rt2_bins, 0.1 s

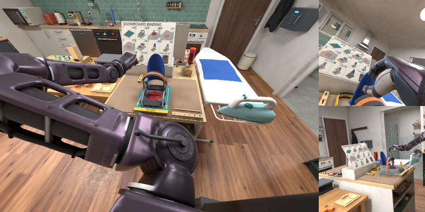R 315 -580 268, 6 -74 -67, -32 -65 69, 25, tips 13 21 105, 20 58 105, 5 58 106, -8 34 55, -18 33 50. Base. Head -78 46. Camera 64 -80 512, 14 -68 -72, -98 -20 0

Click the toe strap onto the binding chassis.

0 128 128 128 128 128 128 177 128 128 128 128 128 128 128 128 128 128 128 128 128 128 128 144 128 123 128 128
